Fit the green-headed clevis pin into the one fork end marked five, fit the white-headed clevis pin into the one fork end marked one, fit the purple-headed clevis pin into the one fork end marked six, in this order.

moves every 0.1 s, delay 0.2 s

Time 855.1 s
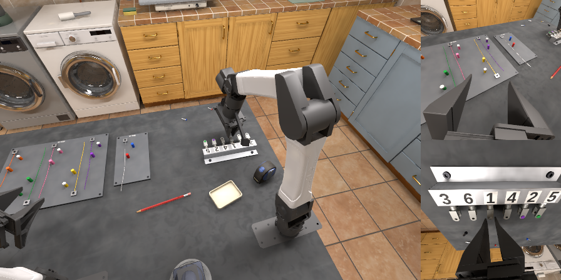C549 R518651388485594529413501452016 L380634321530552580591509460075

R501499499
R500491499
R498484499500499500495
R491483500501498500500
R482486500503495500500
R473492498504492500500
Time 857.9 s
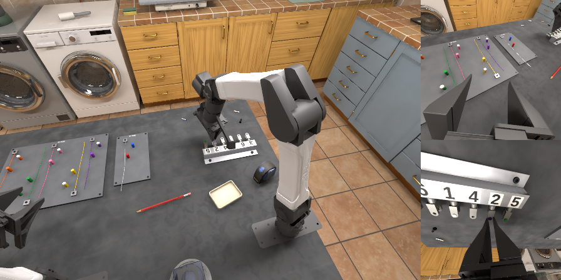C549 R501651384480594528422502437007 L380634321530552580591509460075

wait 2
R500497501500500500500
R500487502501500501500
R499481501
R499476501
R500472501
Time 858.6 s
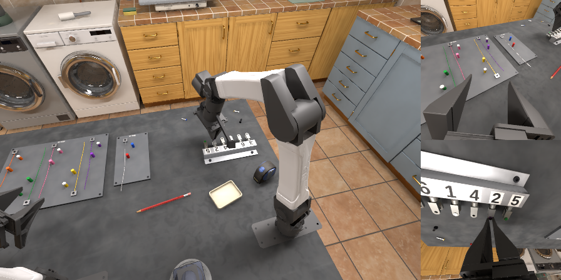C549 R502649385480594528422502437008 L380634321530552580591509460075

R502472501
R508480502502503502500
R517488504501506502500
R528493505501509502500
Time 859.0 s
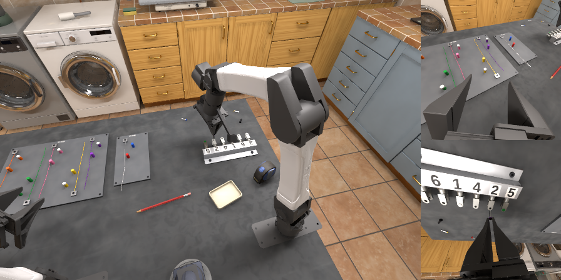C549 R502642385480594528422502437008 L380634321530552580591509460075

R536497505500511502500
R538499505500512502500
R534499506500512503500
R529498506500510503500
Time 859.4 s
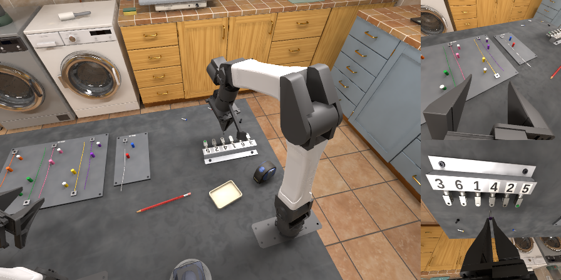C549 R514640387482593531415501447008 L380634321530552580591509460075

R523499505501508502500
R516501504501506501500
R512504503501504500500
R507505503501503499500
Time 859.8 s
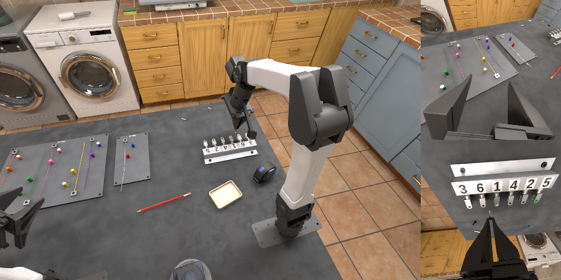C549 R524640389484593533409500458008 L380634321530552580591509460075

R505504502
R503503501
hold
R502502500
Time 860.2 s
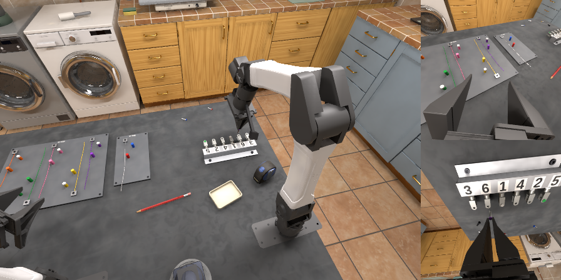C549 R527642390486593534408501460008 L380634321530552580591509460075

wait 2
R501504501500500499500
R501507501499500498500
R502510501498500497500
R502512500497500497500
R501512499497500498500
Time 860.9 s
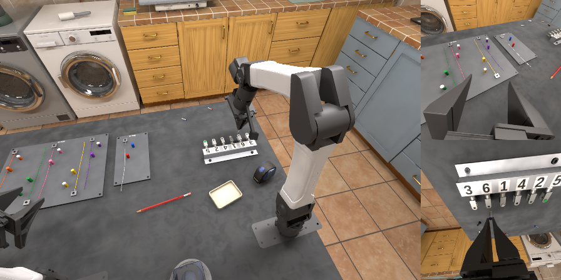C549 R527642390487593534408501460008 L380634321530552580591509460075

R500511499497500499500
R500509499
R500507499498500499500
R501505499
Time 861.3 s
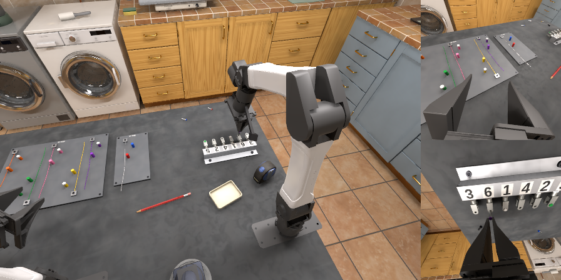C549 R527646390488594531408502461008 L380634321530552580591509460075

hold
R500504499
R500509498
R500513497498500499500
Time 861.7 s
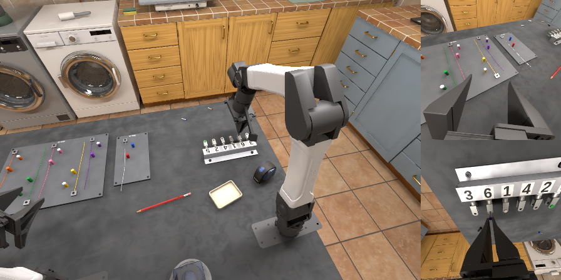C549 R527646390489595530408502461008 L380634321530552580591509460075

R501516496
R502517496
R502517495498500499500
R501516494497500498500
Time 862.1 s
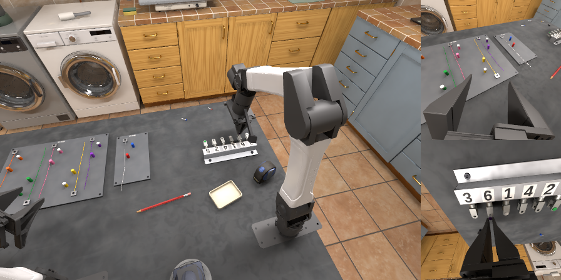C549 R527649390489595530408502460008 L380634321530552580591509460075

hold
hold
R501507497498500499500
R500501500500500500508
R499501500
